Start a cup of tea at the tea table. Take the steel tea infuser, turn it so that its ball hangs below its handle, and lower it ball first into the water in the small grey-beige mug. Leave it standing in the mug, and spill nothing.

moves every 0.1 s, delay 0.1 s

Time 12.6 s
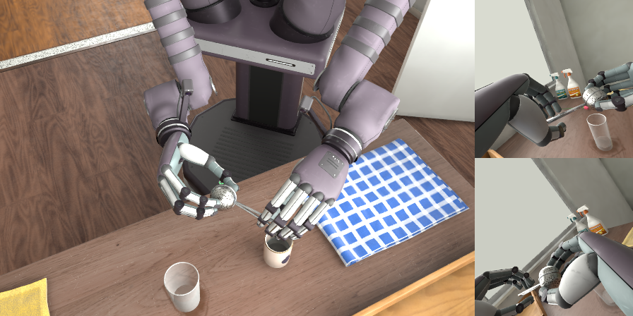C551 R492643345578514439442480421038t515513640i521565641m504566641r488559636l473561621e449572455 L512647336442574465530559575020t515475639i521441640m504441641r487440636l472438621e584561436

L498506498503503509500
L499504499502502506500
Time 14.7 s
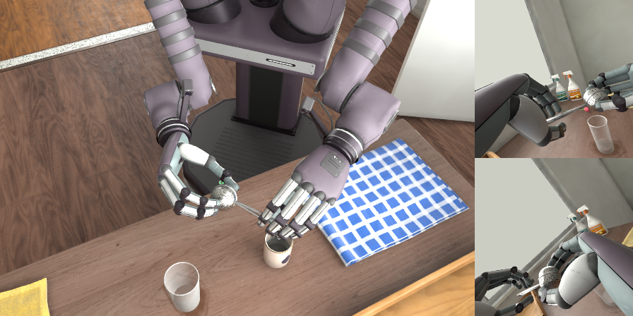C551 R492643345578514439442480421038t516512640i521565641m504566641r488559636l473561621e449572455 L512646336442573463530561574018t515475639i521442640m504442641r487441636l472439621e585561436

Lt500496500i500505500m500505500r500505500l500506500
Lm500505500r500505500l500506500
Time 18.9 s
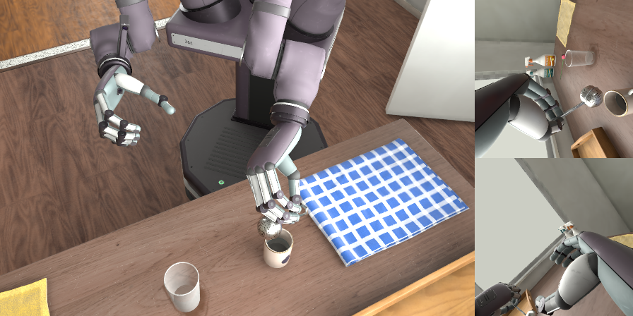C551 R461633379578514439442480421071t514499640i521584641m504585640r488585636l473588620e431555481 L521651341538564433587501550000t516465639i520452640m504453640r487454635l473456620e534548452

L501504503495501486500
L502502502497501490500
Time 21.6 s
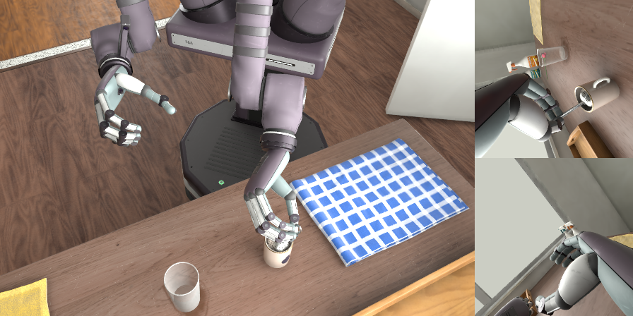C551 R461633379578514439442480421071t514499640i521584641m504585640r488585636l473588620e431555481 L522668342547555431587487548000t516465639i520452640m504453640r488454636l473456620e518560446

L501511501
L500507501t500482494
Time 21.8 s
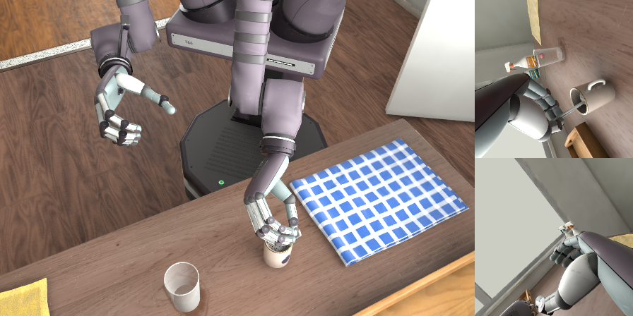C551 R461633379578514439442480421071t514499640i521584641m504585640r488585636l473588620e431555481 L522671342547555431587487548000t516465639i520452640m504453640r488454636l473456620e517561444

L500504500
hold
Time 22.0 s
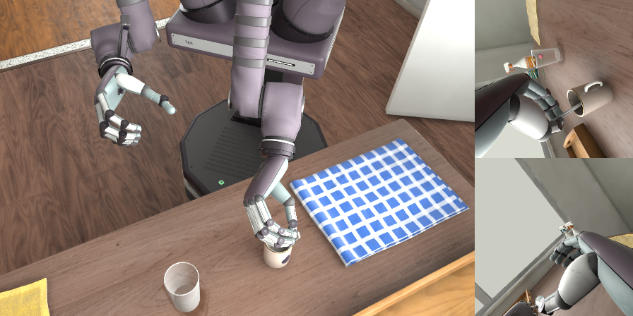C551 R461633379578514439442480421071t514499640i521584641m504585640r488585636l473588620e431555481 L522673342547555431587487548000t516465639i520452640m504453640r488454636l473456620e517562444

L501500501
L501500501
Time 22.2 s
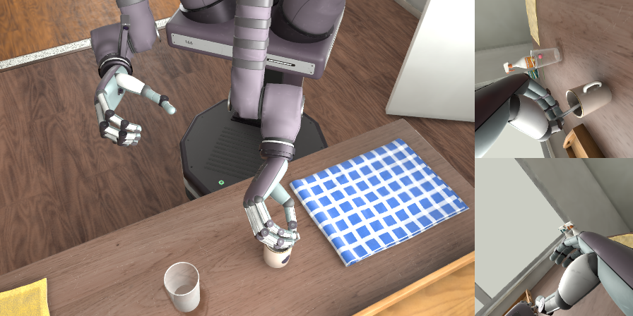C551 R461633379578514439442480421071t514499640i521584641m504585640r488585636l473588620e431555481 L522673342547555431587487548000t516465639i520452640m504453640r488454636l473456620e516563443

hold
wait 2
L500498502t500491497i500505498m500502499
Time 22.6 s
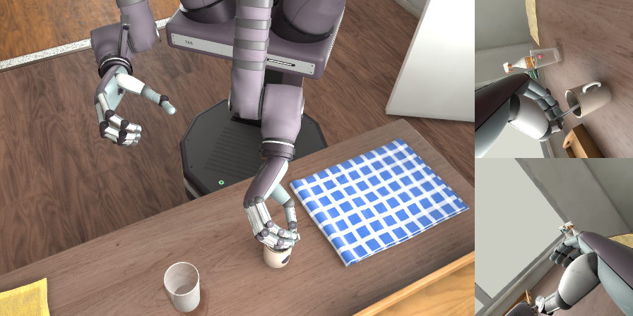C551 R461633379578514439442480421071t514499640i521584641m504585640r488585636l473588620e431555481 L522674342547555431587487548000t516465639i520452640m504453640r488454636l473456620e516563443

Lt500501500i500501500m500501500r500501500
L500498502t500502500i500498500m500498500r500498500l500498500
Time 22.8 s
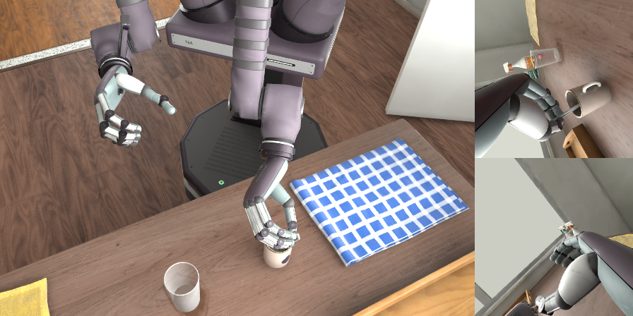C551 R461633379578514439442480421071t514499640i521584641m504585640r488585636l473588620e431555481 L522674342547555431587487548000t516465639i521452641m504452641r488454636l473456620e516563443

L500498502t500504500i500496500m500496500r500496500l500495500
L499497503t500509500i500489500m500489500r501492499l500482501
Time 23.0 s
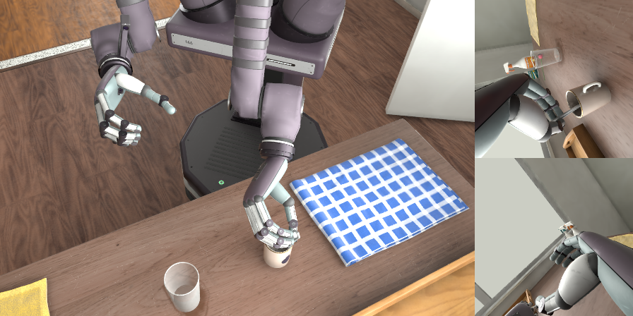C551 R461633379578514439442480421071t514499640i521584641m504585640r488585636l473588620e431555481 L522673342547555431587487548002t516468639i521451641m504452641r488454636l473455620e516562443

L498495505t499522500i500483499m500477500r500478500l499471500
L495492509t499521500i500479500m500482500r500475500l500475500
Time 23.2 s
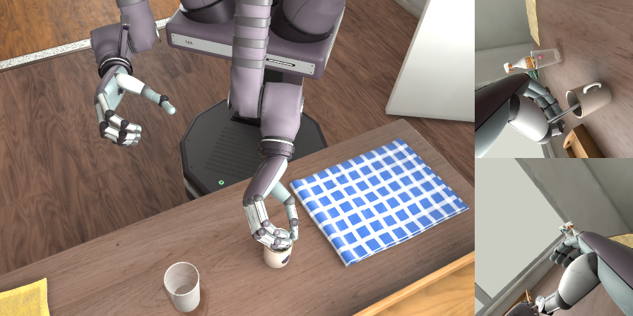C551 R461633379578514439442480421071t514499640i521584641m504585640r488585636l473588620e431555481 L522673342547555431587487548013t516473640i521444641m504445641r488448635l473444621e516562444

L492489514t499514500m500486500
L489484520t500505500m500494500l500494500
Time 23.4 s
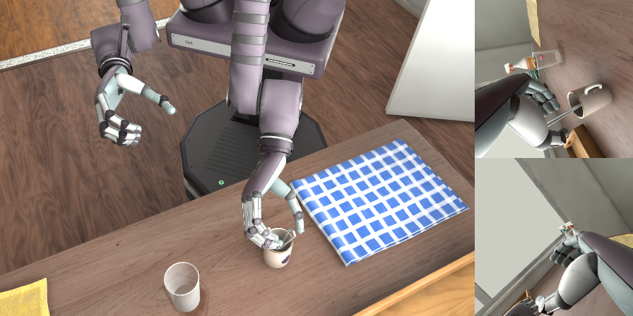C551 R461633379578514439442480421071t514499640i521584641m504585640r488585636l473588620e431555481 L521672344547555431587487548043t515488640i521430640m504430641r488430636l472426621e516561445

L488480525l500497500
L487475529
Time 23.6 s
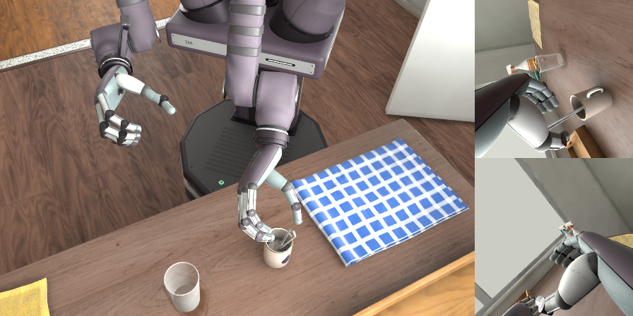C551 R461633379578514439442480421071t514499640i521584641m504585640r488585636l473588620e431555481 L519669347546555431587487548049t515491640i521426641m504427641r488426636l472424621e515559448

L487473532
L488471533
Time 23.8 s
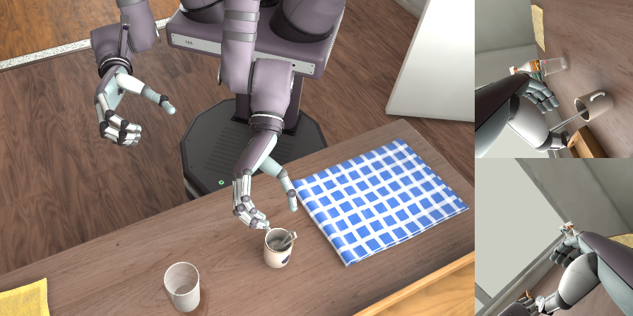C551 R461633379578514439442480421071t514499640i521584641m504585640r488585636l473588620e431555481 L516665352546555431587487548050t515491640i521426641m504426641r488425636l472422621e514556454

L490471532
L493475529
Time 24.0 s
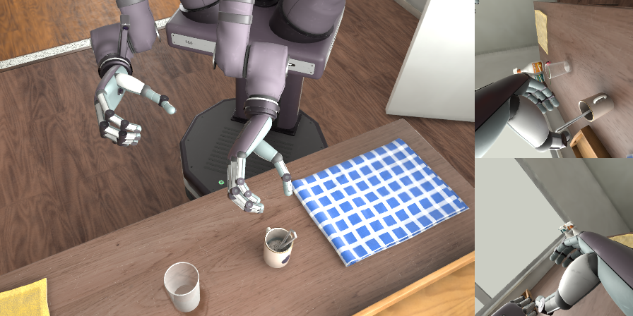C551 R461633379578514439442480421071t514499640i521584641m504585640r488585636l473588620e431555481 L514660358546555431587487548050t515491640i521426641m504426641r488425636l472422621e514553461

L495479524
L497484517
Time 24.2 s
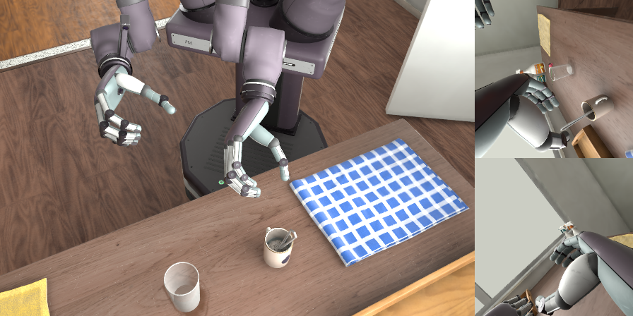C551 R461633380578514439442480421071t514499640i521584641m504585640r488585636l473588620e431555481 L513656363546555430587487548050t515491640i521426641m504426641r488425636l472422621e514550468

L499489512
hold
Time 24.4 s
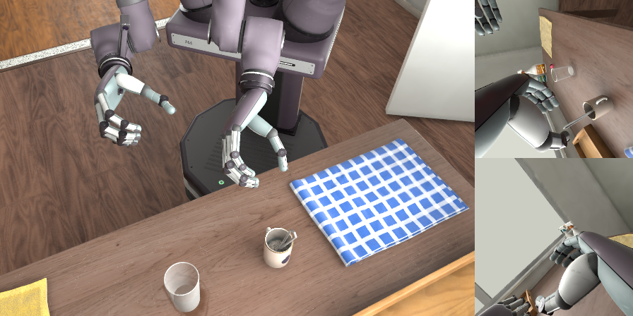C551 R461633379578514439442480421071t514499640i521584641m504585640r488585636l473588620e431555481 L512653365546555431587487548050t515491640i521426641m504426641r488425636l472422621e514548473

L500497503
hold
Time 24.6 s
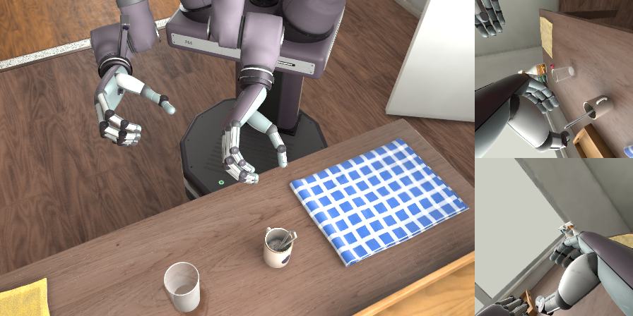C551 R461633379578514439442480421071t514499640i521584641m504585640r488585636l473588620e431555481 L512652366546555431587487548050t515491640i521426641m504426641r488425636l472422621e514548475

hold
hold
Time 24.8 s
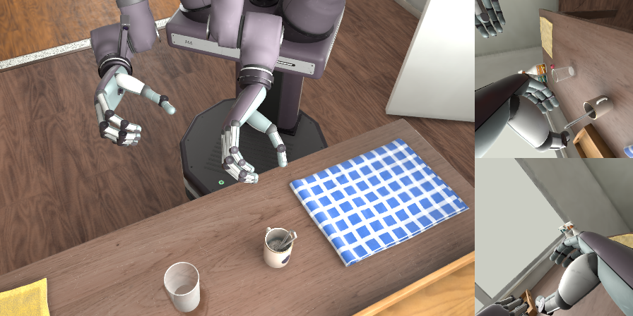C551 R461633379578514439442480421071t514499640i521584641m504585640r488585636l473588620e431555481 L512652366547555431587487548050t515491640i521426641m504426641r488425636l472422621e514548475

hold
hold
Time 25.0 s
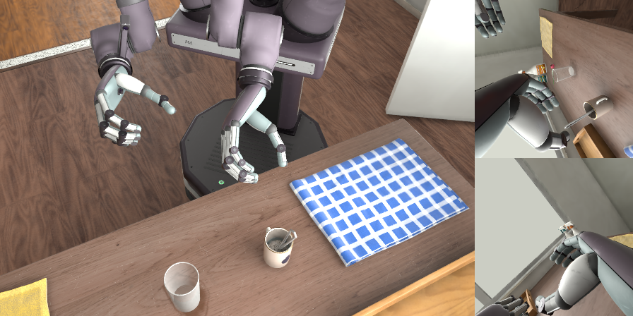C551 R461633379578514439442480421071t514499640i521584641m504585640r488585636l473588620e431555481 L512652366547555431587487548050t515491640i521426641m504426641r488425636l472422621e514548475

hold
hold
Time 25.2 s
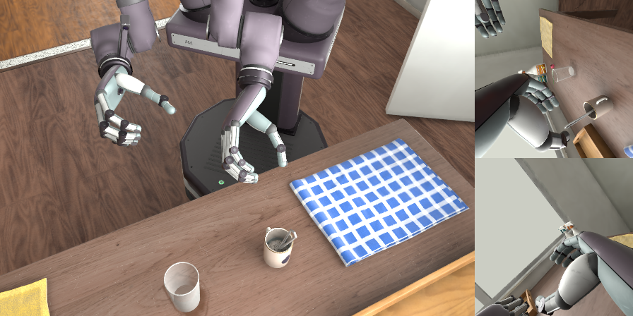C551 R461633379578514439442480421071t514499640i521584641m504585640r488585636l473588620e431555481 L512652366547555431587487548050t515491640i521426641m504426641r488425636l472422621e514548475

hold
hold
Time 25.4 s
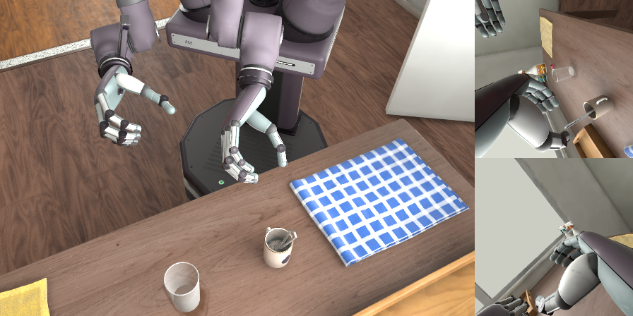C551 R461633379578514439442480421071t514499640i521584641m504585640r488585636l473588620e431555481 L512652366547555431587487548050t515491640i521426641m504426641r488425636l472422621e514548475

done
